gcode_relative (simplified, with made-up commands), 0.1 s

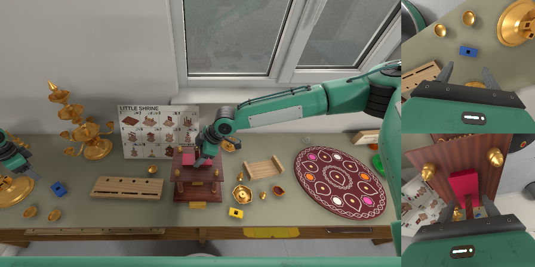R 510 16 237, 0 44 -90, -100 0 0, 68. L 471 674 178, -1 1 -100, 59 81 0, 70. Base. Head 0 47. Camera 135 3 770, 68 0 -73, 0 -100 0

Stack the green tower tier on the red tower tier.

T1 G91 G1 X-0.5 Y0.0 Z11.8
T2 G91 G1 X0.1 Y0.0 Z-20.2 A0.0 B-0.2 C0.0 S91.7
